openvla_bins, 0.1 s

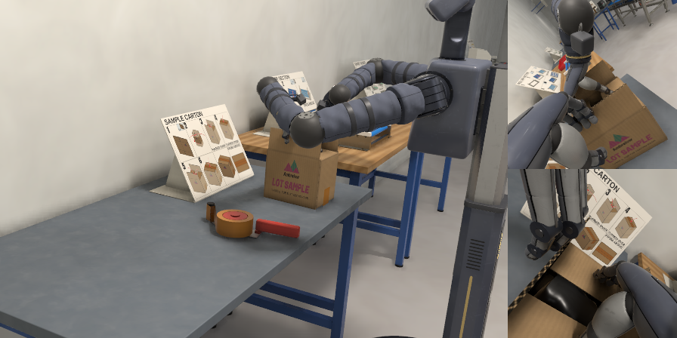R 176 -78 2111, -7 96 27, -86 -20 48, 96, tips 13 -13 122, 21 106 124, 4 106 125, -13 107 121, -28 105 102. L 122 -105 1980, 5 90 43, -53 39 -75, 38, tips 15 -20 124, 21 -73 126, 4 -73 125, -12 -74 122, -28 -76 109. Base. Camera 1446, 7 -96 -27

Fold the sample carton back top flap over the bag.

128 128 128 128 128 128 255 128 128 128 128 128 128 128 128 128 128 128 128 128 128 128 131 129 135 131 127 127 102 128 128 128 128 128 128 128 128 128 128 128 128 128 128 128 128 128 128
